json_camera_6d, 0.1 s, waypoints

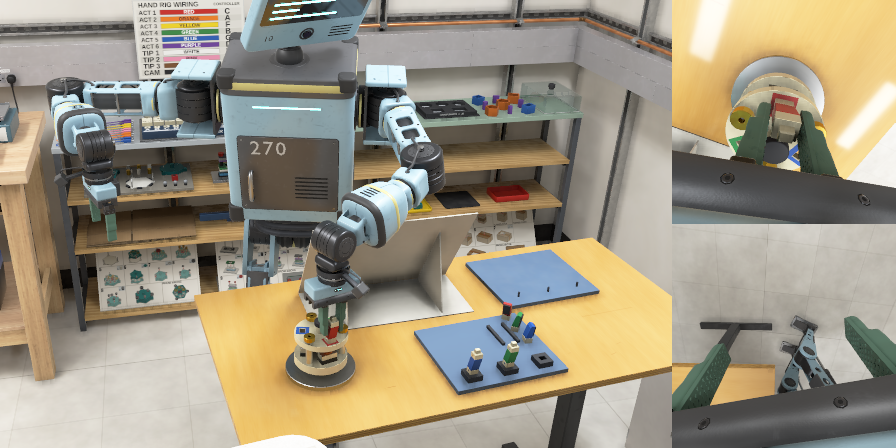R -567 5 1851, -4 89 45, -55 -39 74, 110. L -9 221 1625, -2 89 45, -88 20 -43, 26. Base. Camera 1074, 2 -89 -45
{"right": {"position": [-0.567, 0.005, 1.851], "rotation": [-0.836, 0.220, -0.503, -0.548, -0.393, 0.738], "gripper": 0.110}, "left": {"position": [-0.009, 0.221, 1.625], "rotation": [0.476, 0.406, -0.780, -0.879, 0.196, -0.435], "gripper": 0.026}, "base": [0.000, 0.000, 0.000]}

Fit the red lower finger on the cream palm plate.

{"right": {"position": [-0.567, 0.005, 1.852], "rotation": [-0.831, 0.222, -0.511, -0.556, -0.393, 0.733], "gripper": 0.110}, "left": {"position": [-0.009, 0.222, 1.626], "rotation": [0.476, 0.397, -0.784, -0.879, 0.196, -0.434], "gripper": 0.028}, "base": [0.000, 0.000, 0.000]}
